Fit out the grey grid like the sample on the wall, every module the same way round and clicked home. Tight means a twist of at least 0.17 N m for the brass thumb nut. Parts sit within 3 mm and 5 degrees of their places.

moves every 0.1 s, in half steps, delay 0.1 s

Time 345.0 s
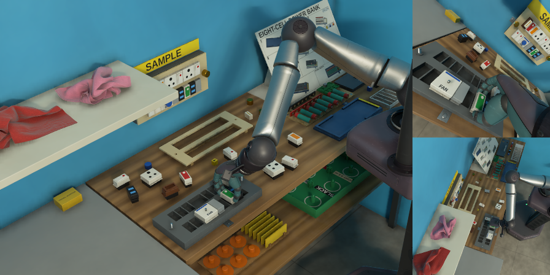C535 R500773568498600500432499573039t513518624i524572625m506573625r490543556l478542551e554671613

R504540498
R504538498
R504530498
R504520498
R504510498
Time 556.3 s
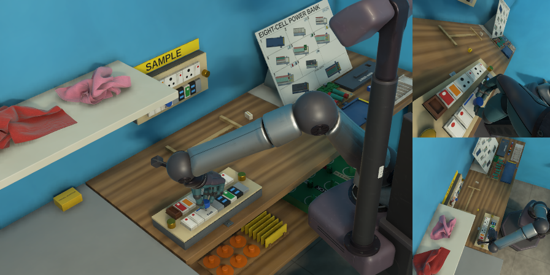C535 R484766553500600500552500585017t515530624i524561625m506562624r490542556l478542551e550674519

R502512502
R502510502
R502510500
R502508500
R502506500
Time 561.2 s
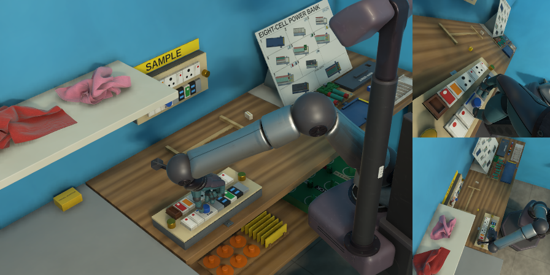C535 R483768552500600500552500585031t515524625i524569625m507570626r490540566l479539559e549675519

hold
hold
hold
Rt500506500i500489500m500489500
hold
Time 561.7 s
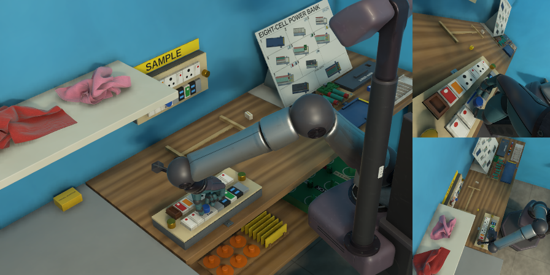C535 R483770552500600500552500585030t515524625i524569625m507569626r490540566l479539559e549676519

Rt500506500i499494500m500494500
Rt500501499i499498499m500498499
Rt501508497i499495498m499495497r500500499l500500499
Rt501515495i499491497m499491496r500500497l500500497
Rt502519494i498489497m499489496
Rm500490496r500500497l501500497
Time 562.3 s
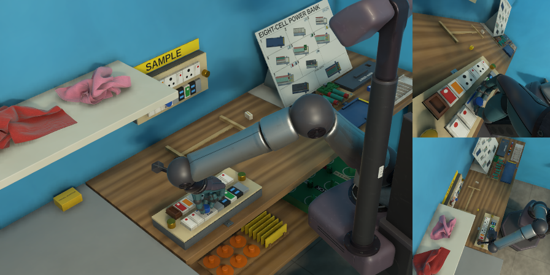C535 R484770553500600500553500585016t515530624i524561625m506561625r490540564l479539557e549676519

Rr500500497
R502496500l501501498
Rr500500497l500501498
R500494500
Rr500501497l500500498
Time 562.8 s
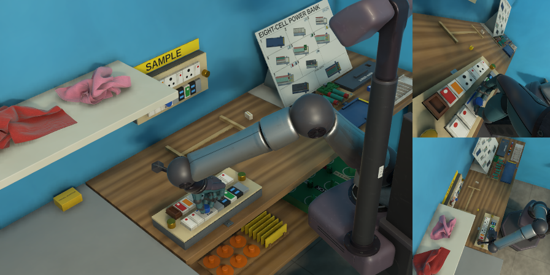C535 R484770553500600500553500585016t515530624i524561626m507561626r490540560l479540554e549676519

hold
Rt501518495r500501498l500501498
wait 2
Rr499501499l500501499
hold
R502498500
Rt501509497i499495498m500495498
Rt500501500i500499500m500499500
Rt500498500i500502500m500502500r501500500
Rt500496500i500504500m500504500
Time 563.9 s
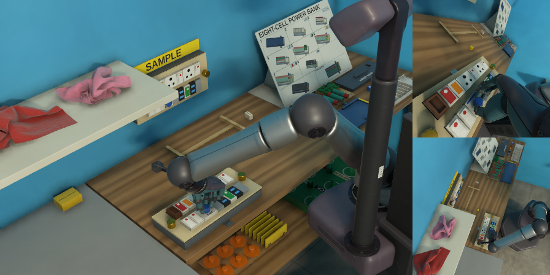C535 R484770553500600500553500585017t515530624i524562626m507562626r490542556l478542551e549676519

Rt500493499i500508499m500508499r500500502l500499501
R502500500t500496500i499507499m500507499r500499506l501498505
Ri500504500m500504499l500499504
Rt500501500m499500500r500499503l501498504
Ri500499500m500499500r500500502l500499504
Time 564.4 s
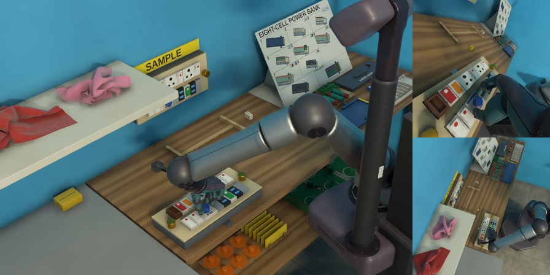C535 R483770552500600500552500585031t515524624i524570625m507570625r490541560l478540554e549676519

R502496502m500499500r500500502l500499504
R502484504500498500500l500500502
R505462510500492500500r500500502l501500501
R510454536500472500500t501502500i500499500m500499500r500500502
R520464575500440500500t501508499i499496499m500496499r499500500l500500499
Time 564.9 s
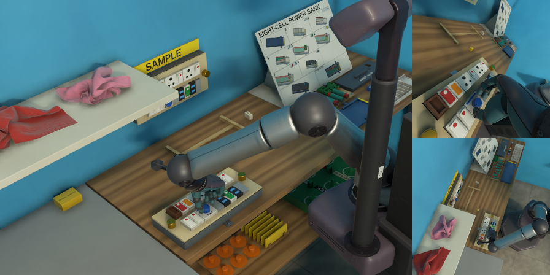C535 R483767553500600500551500586030t515525624i524569625m506569625r490541564l479539559e550675520

R526482611500414500500t500503500i500498500m500498500r500500501l500500501
R531494629500398500500t500499500i500500501m500500501l500500501
R533498634500394500500i500501501m500501501
R537498638500396502500i500501500m500501500
R537496638500408502500
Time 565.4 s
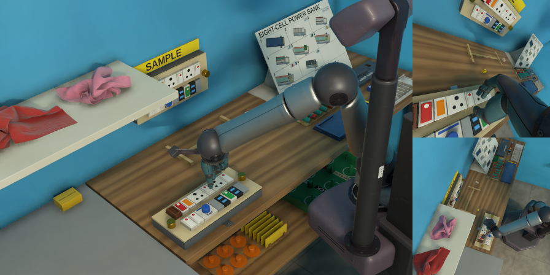C535 R488763576501600499493501600026t515527624i523567626m506568626r490540566l479539560e564661532

R537494630502424502500
R535492624502438502500
R535490620502450502500
R535488620500460502500e520494575
R537486622500470502500e514498573
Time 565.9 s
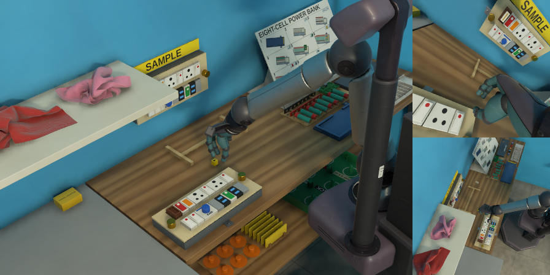C535 R495762604501600499440501580027t515526624i523568625m506568625r490540566l479539560e575655550

R537484626502476502500e512502573
R539486626502476500500e514506579
R541490624502472500500e517510585
R543492624500464500500e519516593
R543494624500456500500
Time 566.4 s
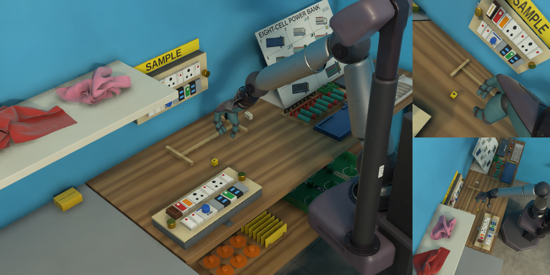C535 R503760631501600499424501565027t515526624i523568625m506568625r490540566l479539560e578656567

R545498626500444502500
R547502630500430502500
R551508633500414502500
R553512631502404502500
R551516621500402504500
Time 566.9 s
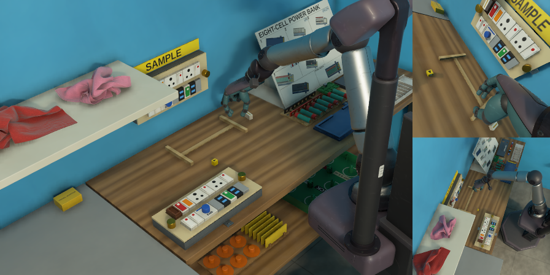C535 R511760659501600499403502525027t515526624i523568625m506568625r490540566l479539560e584664595

R546518610500406504500
R541520594500416502500
R536524580500426500500
R527532555500448500500
R515540527
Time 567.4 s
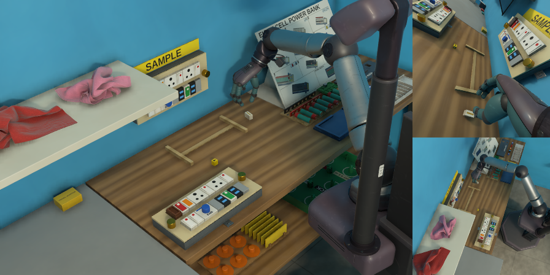C535 R520764682500600500407500463027t515526624i523568625m506568625r490540566l479539560e585692623

R506534508
R502518500502498500500
hold
hold
hold
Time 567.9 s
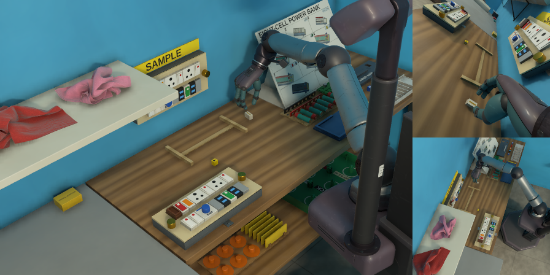C535 R522770687500600500415500447027t515526624i523568625m506568625r490540566l479539560e583701628

hold
R498514496
R498530494
R498540494
R500538498
R502532498
